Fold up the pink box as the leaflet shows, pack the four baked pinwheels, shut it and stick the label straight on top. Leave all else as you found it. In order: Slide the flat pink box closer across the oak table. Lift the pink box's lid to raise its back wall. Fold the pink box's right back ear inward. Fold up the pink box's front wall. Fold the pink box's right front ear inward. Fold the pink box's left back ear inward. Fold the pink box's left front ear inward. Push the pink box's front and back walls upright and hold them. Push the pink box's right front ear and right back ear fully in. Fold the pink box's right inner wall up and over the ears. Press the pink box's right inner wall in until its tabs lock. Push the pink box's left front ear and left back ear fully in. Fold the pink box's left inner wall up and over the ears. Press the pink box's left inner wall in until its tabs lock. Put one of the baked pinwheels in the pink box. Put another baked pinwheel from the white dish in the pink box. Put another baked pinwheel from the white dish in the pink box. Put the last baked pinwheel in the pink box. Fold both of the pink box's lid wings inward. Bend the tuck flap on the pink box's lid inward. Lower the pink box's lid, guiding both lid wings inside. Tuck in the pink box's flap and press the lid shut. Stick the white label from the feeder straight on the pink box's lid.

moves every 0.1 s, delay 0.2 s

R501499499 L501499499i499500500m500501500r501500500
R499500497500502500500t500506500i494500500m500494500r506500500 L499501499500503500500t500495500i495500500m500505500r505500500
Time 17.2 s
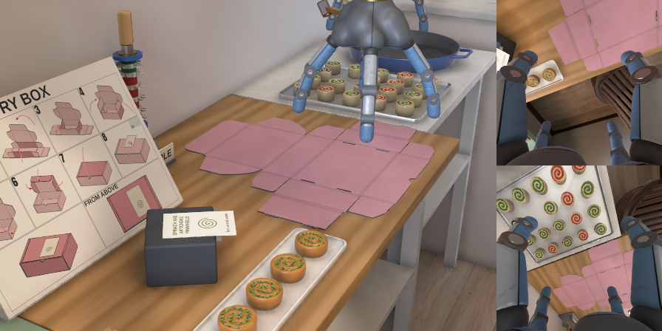C526 R576608663500600500486500401195t500390679i609500679m500609679r391500679e680542664 L548606521500600500514500599195t500610679i610500679m500390679r390500679e649540545

R495501493499505500500t500512500i489500500m500489500r511500500 L496503498499508501500i495500500m500505500r505500500
R491503488498508499500t500511500i489500500m500489500r511500500 L493505497499512501500t500496500i495500500m500505500r505500500
R487504485497510499500t500508500i489500500m500489500r511500500 L491506497499515501500t500497500i496500500m500504500r505500500
R485505484496512499500t500505500i489500500m500489500r511500500 L490507497498517501500t500497500i496500500m500505500r505500500
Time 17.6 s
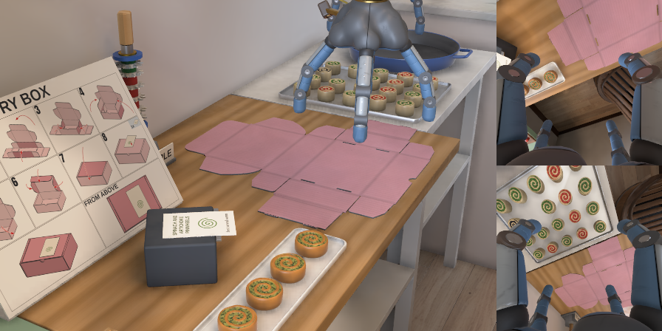C526 R574609660501600498479498402178t500401679i599500679m500599679r401500679e677544662 L546607520500600499524502597189t500605679i604500679m500396679r396500679e648542543

R486505485496512499500t500505500i489500500m500489500r511500500 L490508497498518502500t500497500i496500500m500504500r504500500
R487505485497512499500t500506500i489500500m500489500r511500500 L491507498498518502500t500497500i496500500m500504500r504500500
R487504485497512500500t500507500i489500500m500489500r511500500 L491507497499517502500t500497500i496500500m500504500r504500500
R487504484497511500500t500508500i489500500m500489500r511500500 L490507497499517502500t500497500i496500500m500504500r504500500
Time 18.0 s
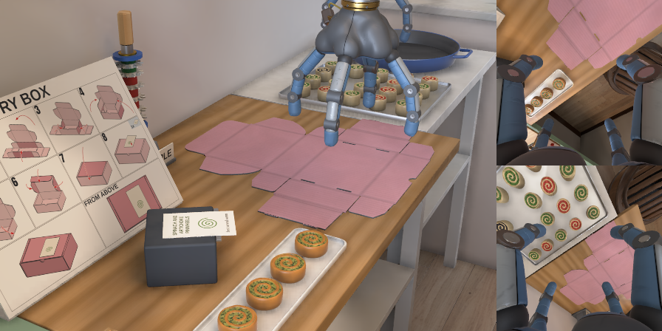C526 R567612654502600492462493408157t500409679i585500679m500585679r415500679e670547658 L541611520497600496549505587179t500600679i598500679m500402679r402500679e646547537

R487505484497511499500t500508500i489500500m500489500r511500500 L490508497498517501500t500497500i496500500m500504500r504500500
R486505484497512499500t500509500i489500500m500489500r511500500 L490507498498518501500t500496500i496500500m500504500r504500500
R486505485496512500500t500509500i488500500m500488500r512500500 L490507497499518502500t500496500i496500500m500504500r504500500
R486505485496512500500t500509500i488500500m500488500r512500500 L490507497499517502500t500496500i496500500m500504500r504500500
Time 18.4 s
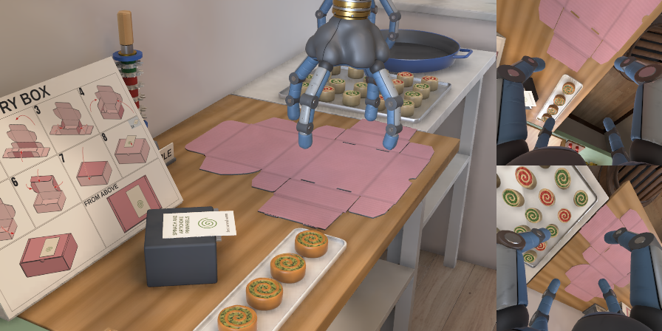C526 R560614647502599487446490417133t500419679i572500679m500572679r428500679e664549654 L536614519494600494571508570170t500596679i594500679m500407679r407500679e644551531

R486504485497512499500t500509500i488500500m500488500r512500500 L491507497498517502500t500497500i496500500m500504500r504500500
R487504484497512499500t500510500i495500500m500495500r505500500 L490507497498517502500t500497500i496500500m500504500r504500500e494504492
R487505484497511500500t500512500i494500500m500494500r506500500 L490507497499517502500t500497500i496500500m500504500r504500500
R487505485497511500500t500512500 L490507498499518501500t500496500i496500500m500504500r505500500
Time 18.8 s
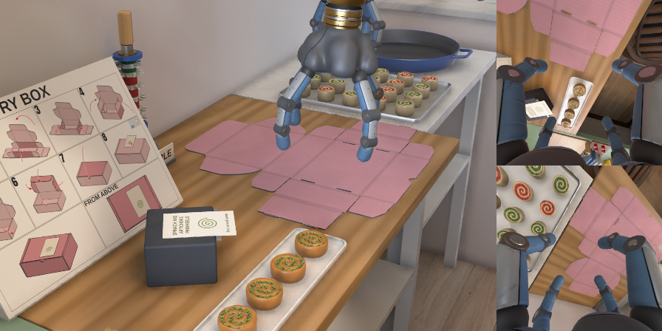C526 R554617641500598481431486429108t500431679i559500679m500559679r441500679e658551649 L531618518490599493587512549160t500591679i589500679m500411679r412500679e642554526

R486505485497512500500t500503499i494500499m500494499r506500499 L490507497498518501500t500496500i496500500m500504500r505500500
R486505485496512499500t500509498i483500496m500483496r517500496 L491507497498517502500t500496500i495500500m500505500r505500500
R487505484496512499500t500501500i499500500m500499500r501500500 L491507497499517502500t500497500i495500500m500505500r505500500
R487504484497512500500t500508499i494500499m500494499r506500499 L490507497499517502500t500497500i495500500m500505500r505500500
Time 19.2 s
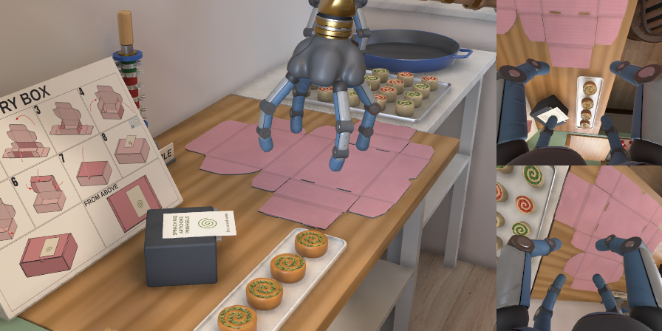C526 R547620634498597476419484443089t500442678i551500678m500551678r449500678e653552645 L526621518487599493596514523151t500586679i584500679m500416679r417500679e640556521

R487504484497512500500t500500501i508500502m500508502r492500502 L490507497498517502500t500496500i495500500m500505500r505500500
R487504485497512499500i506500501m500506501r494500501e489499495 L490507497498518502500t500496500i495500500m500505500r505500500
R487505485497512499500e489498495 L490507497499518502500t500496500i495500500m500505500r505500500
R487505485496511500500 L490507497499517501500t500496500i495500500m500505500r505500500
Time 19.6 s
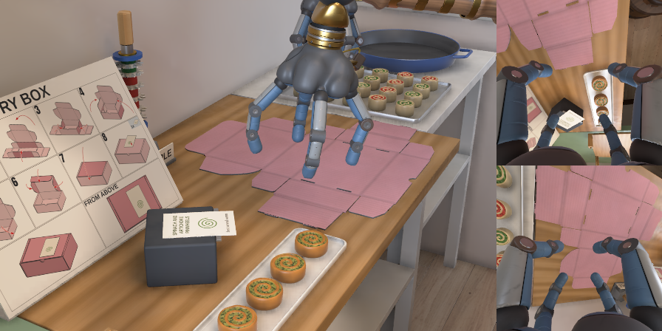C526 R541622628495596471410483460087t500446679i552500679m500552679r448500679e649553642 L521624517483598494599516496140t500582679i578500679m500422679r423500679e637558517

R486505484496511500500 L490507497498517501500t500496500i495500500m500505500r505500500
R487505484497512500500 L491507497498517502500t500496500i495500500m500505500r505500500e492500496
R487504484497512500500 L491507497499517502500t500496500i495500500m500505500r505500500
R487505485497512499500 L490507497499517502500t500496500i495500500m500505500r505500500
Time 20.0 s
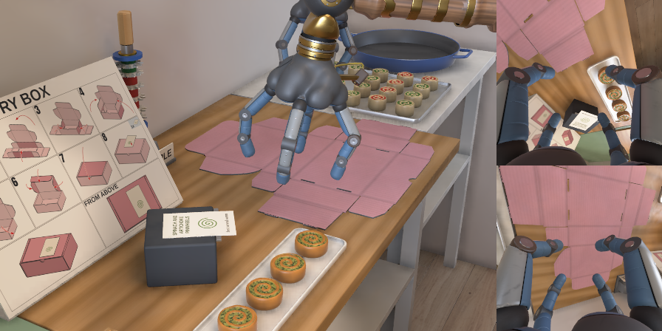C526 R533625620490594467404483480090t500445679i554500679m500554679r446500679e646554638 L515629516480598497592517466128t500576679i571500679m500429679r430500679e634558514

R487505485496512499500 L490506497498518502500t500495500i495500500m500505500r505500500
R487505484496512500500 L490507496498518502500t500495500i495500500m500505500r505500500
R487504484497512500500 L490507496499517502500t500495500i495500500m500505500r505500500
R487504484497512500500 L491507497499517501500t500495500i495500500m500505500r505500500
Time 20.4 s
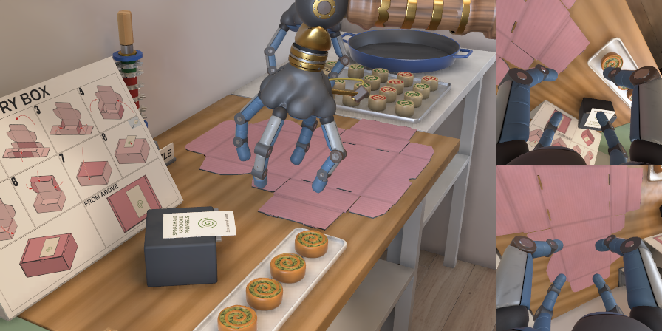C526 R527628614485592464401484499090t500445679i554500679m500554679r446500679e642554634 L510632515478597500579518442116t500570679i566500679m500435679r436500679e631559510

R487504485497512500500 L490507497498517501500t500495500i495500500m500505500r505500500
R488504486497510499500 L491506497498516502500t500495500i495500500m500505500r505500500
R490504488497508499500 L493505497499513502500t500495500i495500500m500505500r505500500
R495502492498506500500 L496503498500508501500t500495500i495500500m500505500r505500500
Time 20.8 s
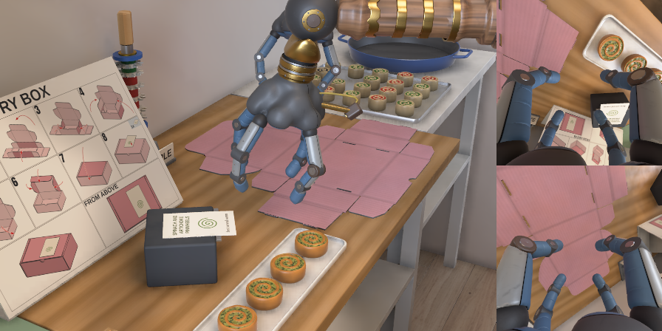C526 R521630608481591463402486515090t500445679i554500679m500554679r446500679e639555630 L506635514477597502564517425106t500565679i561500679m500440679r441500679e627559507

R499500496 Lt500495500i495500500m500505500r505500500
Lt500494500i495500500m500505500r505500500
Lt500494500i495500500m500505500r505500500
L501499499t500494500i495500500m500505500r505500500
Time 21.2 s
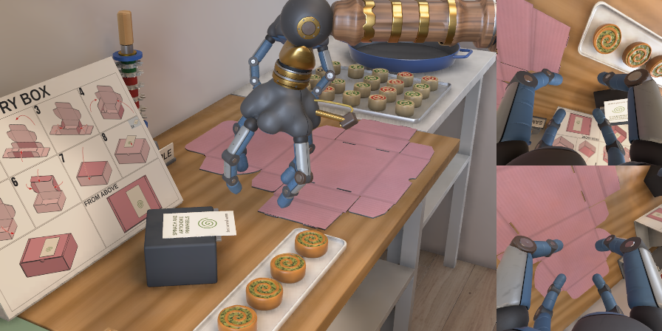C526 R519631606479590462403486520090t500445679i554500679m500554679r446500679e638555629 L505636514476597504558517421093t500558679i555500679m500446679r446500679e626559507

Lt500494500i495500500m500505500r505500500
Lt500494500i495500500m500505500r505500500
R502498498 L501499498t500494500i495500500m500505500r505500500
L502498498t500494500i495500500m500505500r505500500
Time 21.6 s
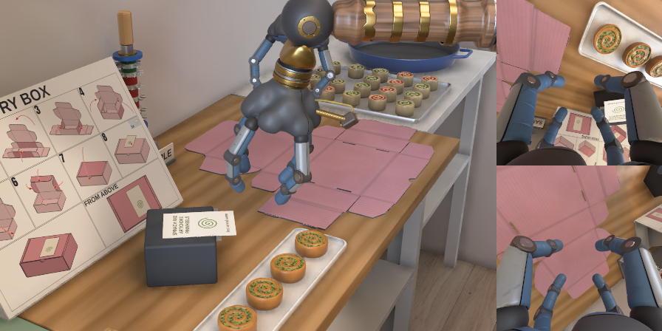C526 R519631606479590462403486520090t500445679i554500679m500554679r446500679e638555629 L505636514476597504558517421079t500550679i549500679m500452679r452500679e626558507

Lt500494500i495500500m500505500r505500500
Lt500494500i495500500m500505500r505500500
Lt500494500i495500500m500505500r505500500
Lt500494500i495500500m500505500r505500500
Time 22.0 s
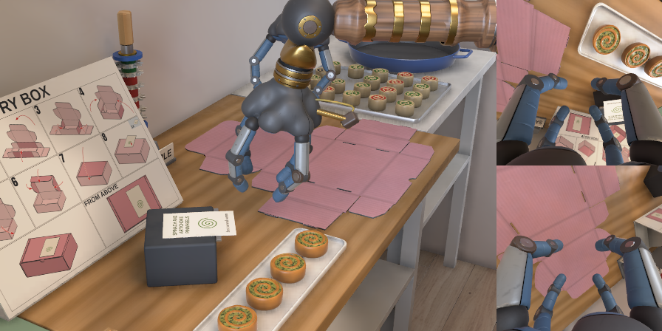C526 R520631606479590462403486520090t500445679i554500679m500554679r446500679e639555629 L505635514476597504558517421065t500542679i543500679m500457679r458500679e626559506

Lt500494500i495500500m500505500r505500500
Lt500494500i495500500m500505500r505500500e496501494
Lt500494500i494500500m500505500r505500500e496503488
Lt500494500i494500500m500506500r506500500e496503486
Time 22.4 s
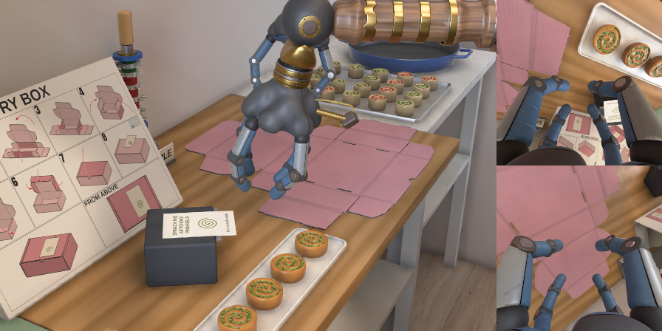C526 R520631606479590462403486520090t500445679i554500679m500554679r446500679e639555629 L505635514476597504559517421050t500534679i536500679m500464679r465500679e626559505

Lt500494500i494500500m500506500r506500500e495503486
Lt500494500i494500500m500506500r506500500e495503487
Lt500494500i494500500m500506500r506500500e495502488
Lt500494500i494500500m500506500r506500500e495501488
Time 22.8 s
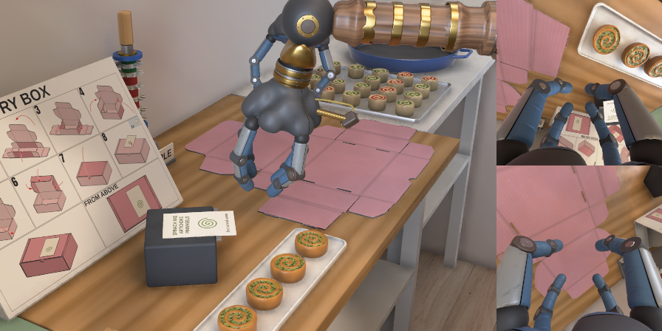C526 R520631606479590462403486520090t500445679i554500679m500554679r446500679e639555629 L505635514476597503559517421035t500526679i529500679m500471679r472500679e626561499

Lt500494500i494500500m500506500r506500500e495501489
Lt500494500i494500500m500506500r506500500
Lt500494499i494500499m500506499r506500499
Lt500494499i494500499m500506499r506500499
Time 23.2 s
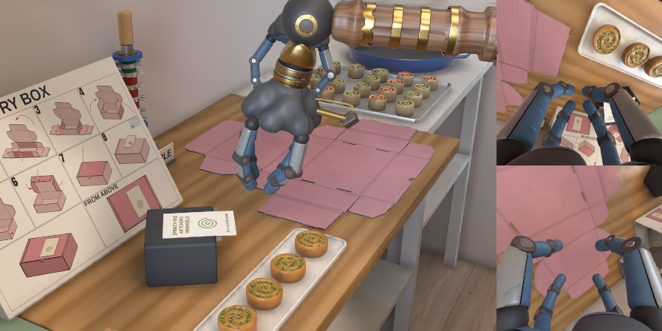C526 R520631606479590462403486520090t500445679i554500679m500554679r446500679e639555629 L505636514476597504559517421021t500518679i522500680m500478679r479500680e625562494

Lt500495500i494500500m500506500r506500500
Lt500496500i495500500m500505500r505500500
Lt500496500i495500500m500505500r505500500
Lt500495500i494500500m500506500r506500500
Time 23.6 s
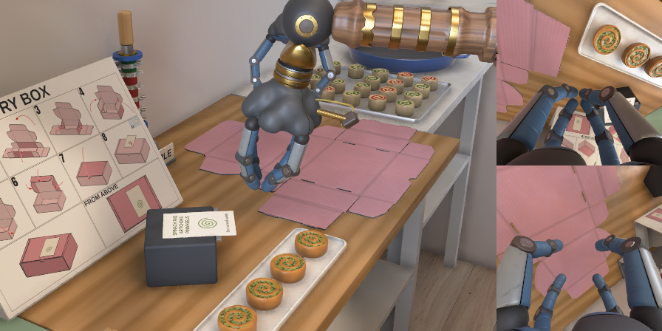C526 R520631606479590462403486520090t500445679i554500679m500554679r446500679e639555629 L505635514476597504558517421008t500512679i515500679m500484679r485500679e625562494

Re496500495 Lt500495500i494500500m500506500r506500500
Re496503488 Li493500499m500506499r507500499
R501499498e496505485 Li495500498m500504498r505500498
Re496504484 Lt500494497i491500495m500508496r510501495
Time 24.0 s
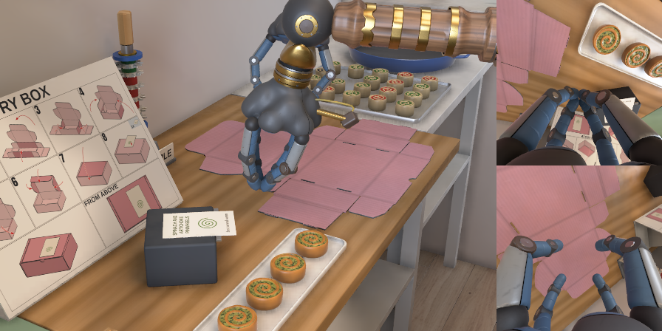C526 R520630606479590462403486520090t500445679i554500679m500554679r446500679e639556627 L505635514476597504558517421002t500510680i513500681m500488681r487499681e625562494

Re496504484 Lt500493497m500508496
Re496503485
Re495503486 Lt500494497
Re495501487 Lr509500495
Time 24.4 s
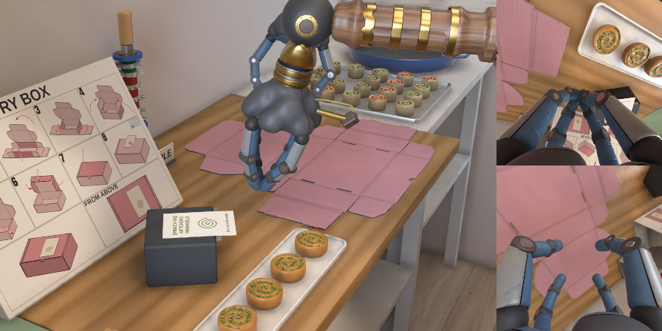C526 R520631606479590462403486520090t500445679i554500679m500554679r446500679e638559619 L505636514476597504558517421001t500509680i512499680m500489680r488499681e625562494

Re495501487 Lm500508496
Re495501487 Lr508500495
Re495501487 Lt500495497i492500496
Re494500488
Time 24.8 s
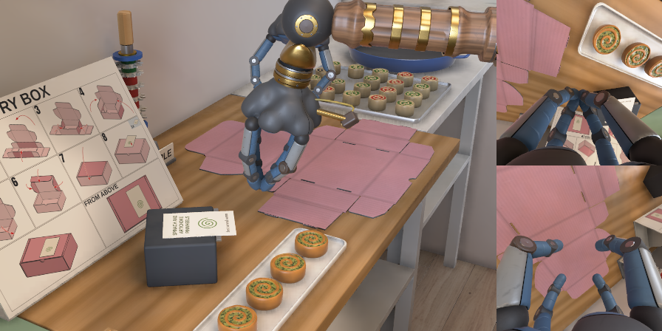C526 R520630606479590462403486520090t500445679i554500679m500554679r446500679e637560613 L505636514476597504558517421000t500509680i512499680m500489680r488499681e625562494

Re494500488 Lr508500496
Re494500489 Li493500496m501507496
Lt500496497
hold
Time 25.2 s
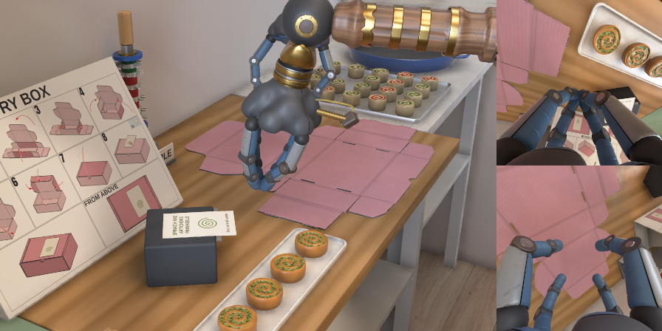C526 R520631606479590462403486520090t500445679i554500679m500554679r446500679e636561608 L505636514476597504558517421000t500509680i512499680m500489680r488499681e625563494

Li493499496m500507496r507499496
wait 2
B500501498
B500508489
Li494499496 B500520473
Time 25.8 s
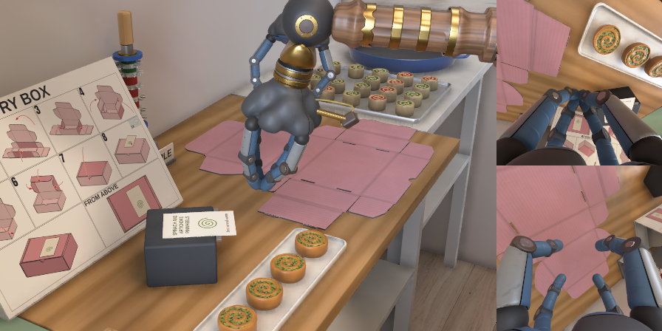C526 R520631606479590462403486520090t500445679i554500679m500554679r446500679e636562607 L505635514476597504558517421001t500509679i512499680m500489680r488499680e625563494

B500532457
Lt500496497 B500542445
Lm500506496r506499496 B501548437
B502550434
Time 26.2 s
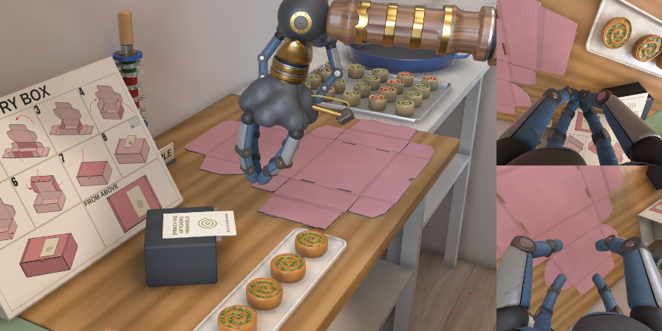C526 R527631613476590464405486529090t500445679i554500679m500554679r446500679e645562601 L504635523477597506550517415001t500509679i513499680m500489680r488499680e620563490

L500500500i494499497 B502548435
Lt500497498m500506497 B501543440
B501536450
Lr506498497 B501526464
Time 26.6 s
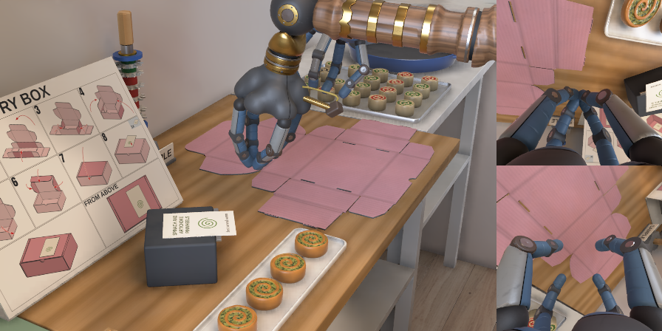C526 R545630624468590471414486549090t500445679i554500679m500554679r446500679e656561589 L502636541479597511531517407001t500509679i512499679m500488679r488499680e610562485

B500514481
hold
Lr506499497
hold
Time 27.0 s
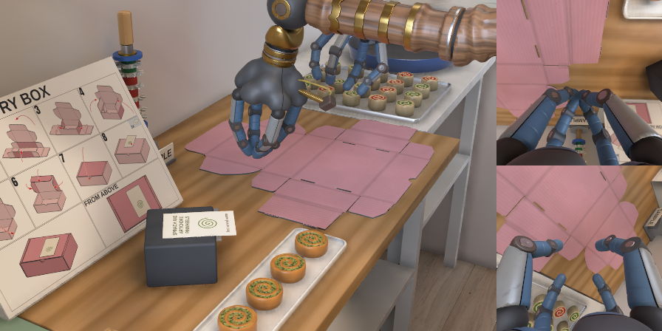C526 R551630626466590473418486555090t500445679i554500679m500554679r446500679e660561584 L503636546480597512524517405001t500509678i512499679m500488679r488498680e607562483

hold
hold
R500498497501500500500
Lm501506497
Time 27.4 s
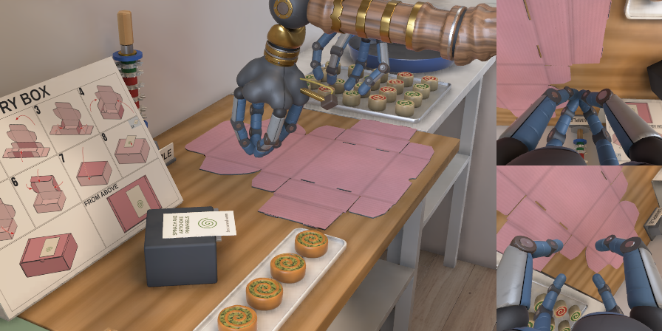C526 R552631627466590473418486555090t500445679i554500679m500554679r445500679e660561584 L503636548479597512524517405001t500509678i512499679m500488679r488498680e607563484

R501499499
Li495500497
Lr505499497
R501504499 L501504499
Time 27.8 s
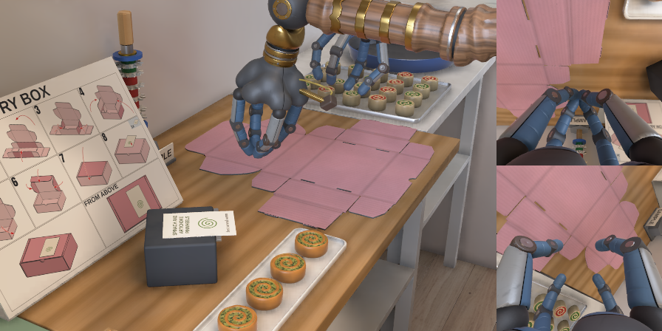C526 R551630627466590473418486555090t500445679i554500679m500554679r445500679e660562584 L503636547479597512524517405001t500509678i513499679m500488679r488498680e607563483

R501512498 L501513499
R500522498 L501522498
R500529499 L501529498
R501531500 L502532499m500505497
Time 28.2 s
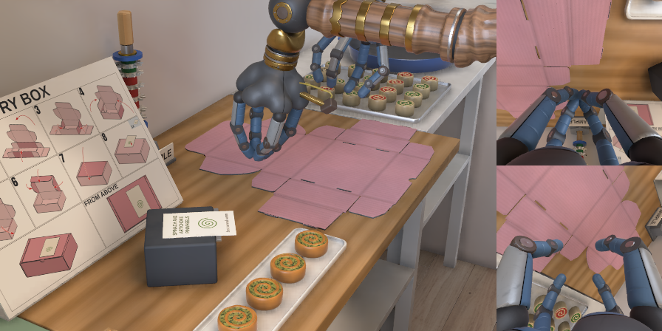C526 R552634627466590473418486555090t500445679i554500679m500554679r445500679e659561584 L503640547480597512524517405001t500509678i513499679m501488679r488498679e607562483

R501530500 L502530499500500501500
R501525499 L502524499
R501517498 L501517499
R501511499 L501511499
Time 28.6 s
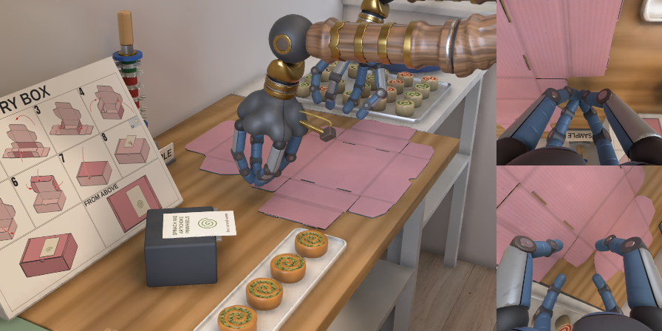C526 R551648627467590473418486555090t500445679i554500679m500554679r445500679e657560586 L504654547479597512524517404001t500509678i513499679m500488679r488498679e605562484

R501508499 L501508499
R501506499 L501507498t500498498r505500497
Lt500489494i484500491m500517490r518500490
Rr496499502 Lt500481488i472501482m500529480r530500480
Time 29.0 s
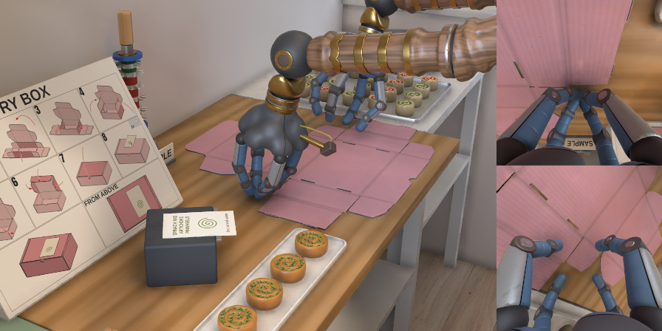C526 R552653627466590474418485555090t500445679i554500679m500554679r448500678e656559586 L504657547479597512524517405001t500509678i512499678m500488679r487498679e604561484

Rr494499502 L500506499t500477485i467501477m500534475r535501475
Rr493499502 Li467501477
R501501497r492499503 L500504498m500534476r535501475
R502499496r491500503 L501502498t500478486
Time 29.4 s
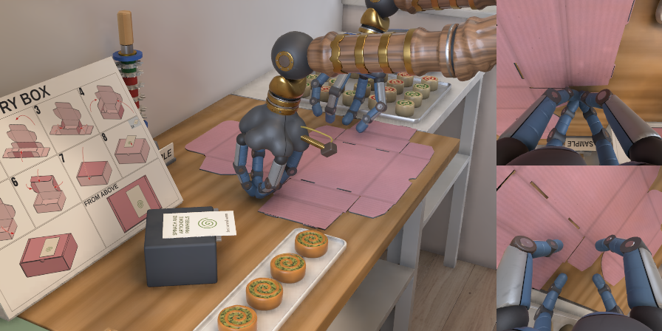C526 R552653628467591474418485555090t500445679i554500679m500554679r450500677e656559586 L504658547479597512524517404000t500507677i510498678m500490678r489498679e604561484

R505498495r491499503 L504501496i467502477
R509498493r491499503 L509500494t500477485m500534475
R515499491r491497502 L515500490i466502476
R521499487 L521500487
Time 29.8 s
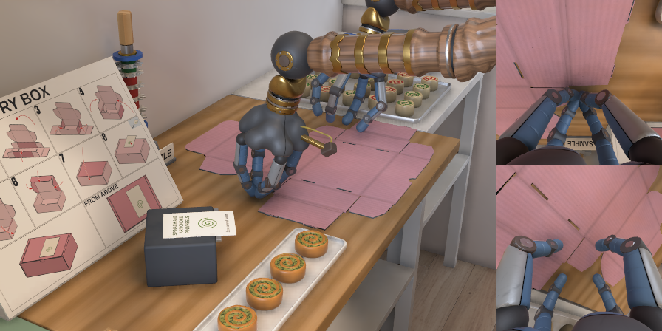C526 R553653627467591474418485555090t500445679i554500679m500554679r447502679e658561584 L504657547479597512524517405000t500506678i510498678m500490679r489498679e605562483

R526500484r492496501 L526501484m500535475r536502474
R530501482 L531501482i465502475
R532501480r495496501 L532501480m500535474
R533502480 L533501480
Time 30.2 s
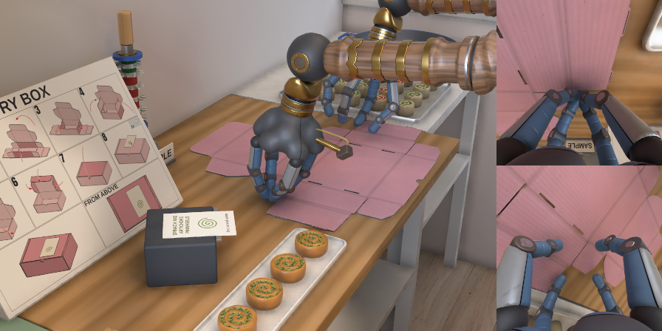C526 R563652621466591474418485555090t500445679i554500679m500554679r443502679e668567576 L515657541478597512524518405000t500506678i510498679m500490679r489498680e614568473

R533502480 L533501480
R530502482r497496501 L530502482
R518502489r497496500 L518502490t500479486i468501477m500532477r534501476
Rr497495500 L506501496t500485491i477501485m499524484r525501484
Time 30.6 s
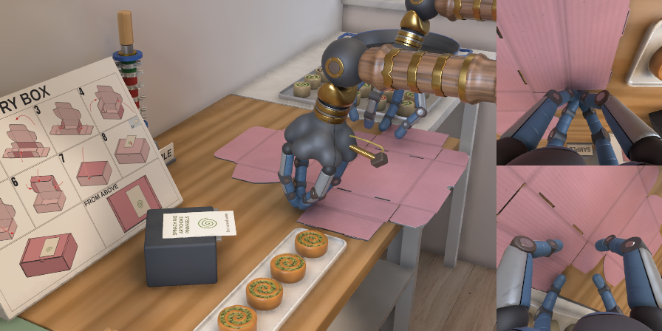C526 R575652614466590474418485555090t500445679i554500679m500554679r443501679e679571564 L527657533478597512524518405000t500507678i510498679m500490679r489498680e623572458

Rr497496500 Lt500491494i486501491m499515490r516501490
Lt500497498i495500497m499506496r507502496
Rr497498501 Lt500494496i491500495m499510494r511501494
Lt500485491i478500487m499523486r524501485
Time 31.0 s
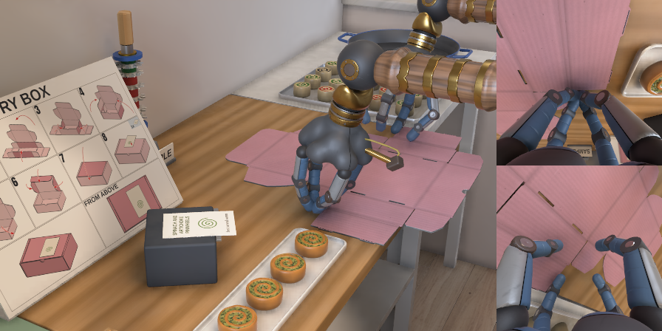C526 R578652613466591474418485555090t500445679i554500679m500554679r445498678e680572564 L530657532479597512524517405000t500508679i511498679m499489680r488499680e624572457

R501499499500500500500 L501499499t500477484i467501476m500534475r536501474
Rr497499501 Lt500476484i466501475m500535474r537501473
Rr498499501 Li466501475
Rr498500501
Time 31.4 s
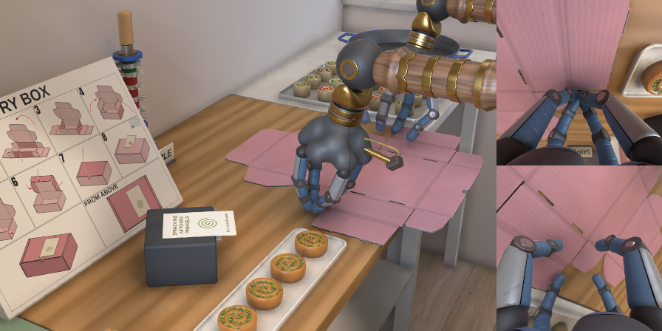C526 R578652613467591474418485555090t500445679i554500679m500554679r444498679e680572564 L530657532479597512524517405000t500507678i510498679m500490679r489499680e624573457

Li465502475m500535475
R503500497r498501501 L503500498i466501475m500534474
R507501494499500501500 L507501495t500482488i473501481m500528481r529501480
R512502491r499500500 L512501492t500488492i481500488m500519487r520500487
R517501488499500500500 L517501489t500495497i491500495m499510494r511500494
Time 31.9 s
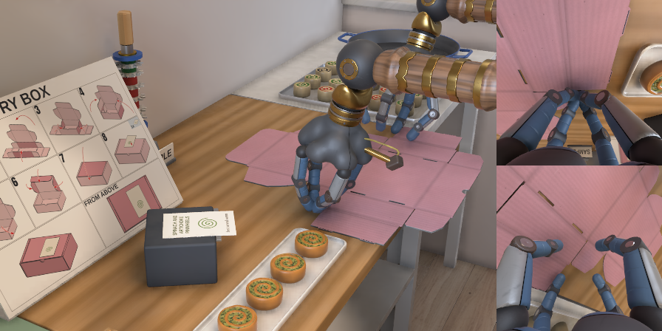C526 R578652612466591474418485555090t500445679i554500679m500554679r444500679e681572563 L531657532479597512524517405000t500507678i510498679m499490679r489499680e625573455

R516501489r498497500 L516501490t500498499i496500498m499505497r506500497
R509501494499500500500 L509501494t500498498
Li496500497m499505496r507501496
Rr498497501 Lr507501496
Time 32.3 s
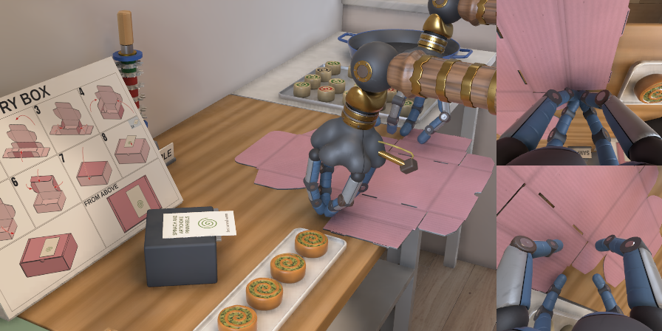C526 R584652608466590473418485555090t500445679i554500679m500554679r446501679e684573558 L537657528478597512524518405001t500508679i511498679m499488680r487499681e627574449

Lt500497498i496499498
R500497500r497497501 L501498500t500494497i491500496m499510495r511501494
R498491501 L500491500t500485491i479500487m500523486r524501485
R494487505497501500500r497498501 L507487503501500502500t500477485i467501476m500534476r535501474
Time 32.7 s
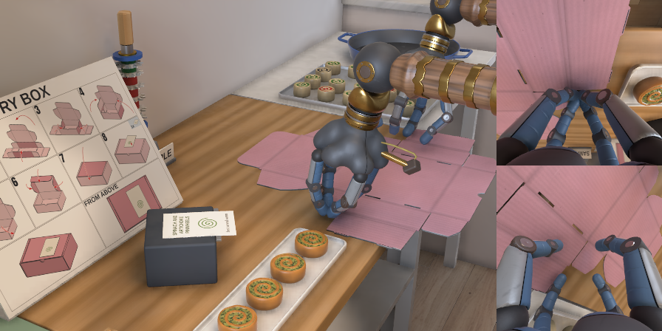C526 R584652609466590473418486555090t500445679i554500679m500554679r446499679e684573558 L537657528479597512524517405001t500509678i512498679m499488679r488499680e627574449

R490488508494504500500r500501500 L524490508503499506500t500476484i466501475m500534475r536500473
R488492509491507500500r501502500 L539495512505499508500t500477485
R486496509489508500500r502502499 L545498513506500509500m501533476
R485499508487509501500 L547499514506501510500r536501474
